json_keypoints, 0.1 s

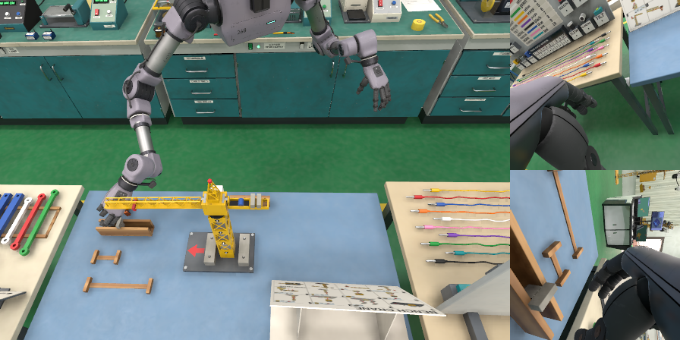R 322 -745 853, -37 -63 -68, 87 -50 0, 50, tips 15 14 124, 23 79 125, 5 79 125, -11 40 66, -27 38 60. L 396 329 968, 0 0 -100, -100 0 0, 96, tips 15 12 123, 26 -105 124, 5 -106 125, -16 -106 122, -40 -102 103. Base. Camera 1079 -516 1802, -56 26 -79, 47 88 -4
{"right": {"points": [366.1, -668.7, 935.3, 292.1, -727.3, 853.5, 352.3, -762.1, 853.5], "thumb": [15.1, 14.5, 124.3], "index": [23.4, 79.2, 125.1], "middle": [5.0, 78.9, 125.4], "ring": [-11.3, 39.9, 66.0], "little": [-27.1, 37.8, 59.5]}, "left": {"points": [395.6, 329.7, 1088.5, 337.7, 329.5, 968.4, 453.7, 329.0, 968.5], "thumb": [15.1, 12.0, 123.1], "index": [25.9, -105.5, 124.4], "middle": [5.0, -106.2, 125.3], "ring": [-16.1, -106.3, 121.7], "little": [-39.7, -102.1, 103.2]}, "base": [0.0, 0.0, 0.000]}

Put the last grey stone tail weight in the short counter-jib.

{"right": {"points": [369.1, -663.6, 920.3, 295.2, -722.3, 838.5, 355.3, -757.0, 838.5], "thumb": [15.2, 14.8, 124.2], "index": [23.8, 78.7, 125.1], "ring": [-11.3, 39.9, 66.1], "little": [-27.3, 37.7, 59.6]}, "left": {"points": [395.6, 329.9, 1088.5, 337.7, 329.7, 968.5, 453.7, 329.2, 968.6], "thumb": [15.0, 12.0, 123.1]}}
